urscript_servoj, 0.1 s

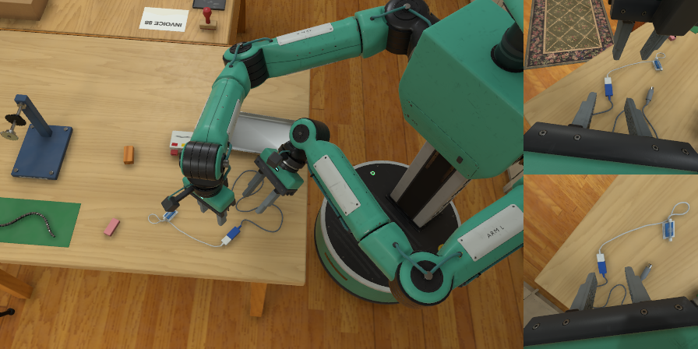R joints 75 28 -60 79 -105 103 31, 697 -168 977, 4 11 -99, 26 -96 -10, 44. L joints 82 -1 -88 96 -144 99 90, 597 -142 971, 72 3 -69, 0 -100 -5, 44. Torso joints 593. Camera 863 205 1930, -30 -36 -88, -81 58 3
servoj([1.3128, 0.4900, -1.0473, 1.3874, -1.8337, 1.8030, 0.5373]) # right
rq_move(153) # right
servoj([1.4383, -0.0191, -1.5350, 1.6762, -2.5116, 1.7253, 1.5737]) # left
rq_move(153) # left
set_torso([0.593])

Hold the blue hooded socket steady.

servoj([1.3805, 0.3550, -1.1795, 1.1590, -1.7875, 1.8255, 0.5269]) # right
servoj([1.4658, -0.0650, -1.6460, 1.5641, -2.4901, 1.6756, 1.7158]) # left
set_torso([0.594])
